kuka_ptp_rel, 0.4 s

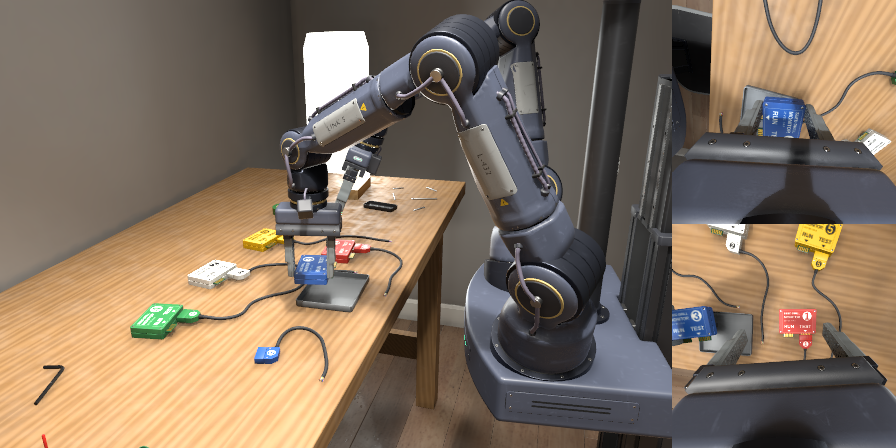R joints -21 9 0 113 -33 48 34, 440 -146 144, 38 3 -93, 6 -100 -1, 110. L joints -28 31 -7 96 -18 61 127, 455 85 82, 2 0 -100, 99 10 2, 59. Torso joints 402. Camera 207 1003 514, 20 -92 -34, -98 -20 -3

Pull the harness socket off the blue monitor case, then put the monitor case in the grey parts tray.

R: PTP_REL {A1 3.27, A2 -2.19, A3 -1.49, A4 -1.59, A5 3.83, A6 2.54, A7 -7.93}
L: PTP_REL {A1 -3.71, A2 2.57, A3 0.55, A4 2.45, A5 -0.13, A6 -3.78, A7 4.94}
L: GRIP(49.3)
